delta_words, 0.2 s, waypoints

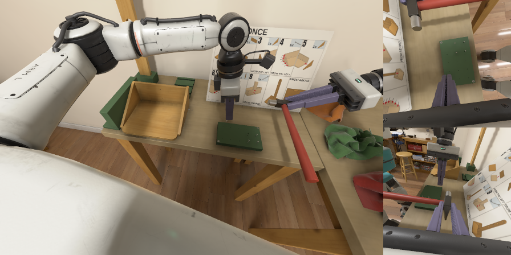R 335 294 336, -85 50 15, 17 0 99, 20. L 139 347 326, 20 98 -3, -18 1 -98, 2. Base. Head 20 52. Camera 415, 0 79 62, 100 0 0

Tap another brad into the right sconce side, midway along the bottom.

R right 0 tipaway 0 close 20 L left 50 up 3 away 16 tipaway 1 tipleft 8 close 2 B500500500 E499500
